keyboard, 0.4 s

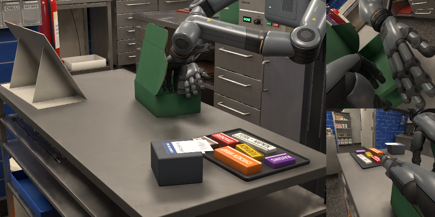R 153 508 1773, 53 78 -33, -29 -20 -94, 28, tips 58 103 74, 33 142 97, 6 153 101, -22 146 95. L 41 471 1708, -4 100 -1, 34 0 -94, 35, tips 17 -21 124, 26 -73 125, 6 -72 125, -15 -72 121. Base. Camera 1404, 0 30 95, 100 1 0

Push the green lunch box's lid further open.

R> x1 ring -1 1 -1 L> a29 r36 w7 i6 q6 j15
